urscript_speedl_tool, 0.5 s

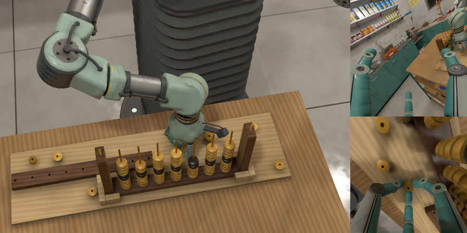R 32 1169 643, 0 100 0, -76 0 -65, 21, tips 0 -18 146, 16 9 146, -16 9 146. L 510 873 779, -49 7 -87, -87 4 49, 142, tips 0 82 147, 71 -41 147, -71 -41 147. Camera 2013, 0 85 53, 100 0 0

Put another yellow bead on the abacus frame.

speedl(in_tool([-0.010, -0.005, -0.075, 0.00, 0.00, 0.00]), a=5) # right
rq_move(244) # right
set_thumb([0.000, 0.000, 0.000]) # right
set_index([0.000, 0.000, 0.000]) # right
set_middle([0.000, 0.000, 0.000]) # right
speedl(in_tool([0.000, -0.001, 0.001, 0.00, 0.00, 0.00]), a=5) # left
rq_move(0) # left
set_thumb([0.000, 0.000, 0.000]) # left
set_index([0.000, 0.000, 0.000]) # left
set_middle([0.000, 0.000, 0.000]) # left
